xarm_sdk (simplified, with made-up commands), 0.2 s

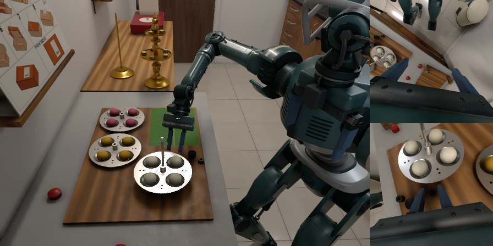R 411 -261 54, 41 54 -74, 79 -61 0, 31. L 309 170 391, 0 0 -100, 0 100 0, 110. Base. Camera 740 453 729, -37 -72 -58, -90 44 3
right.set_servo_cartesian([411.3, -261.0, 54.3, -179.8, -42.6, 52.3])
right.set_gripper_position(242)
left.set_servo_cartesian([308.5, 170.1, 391.0, 180.0, 0.0, -180.0])
left.set_gripper_position(850)
base.move(0.0, 0.0, 0.0)

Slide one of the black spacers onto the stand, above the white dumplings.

right.set_servo_cartesian([411.3, -261.0, 42.3, -179.8, -42.5, 52.4])
base.move(-0.1, 0.0, 0.0)
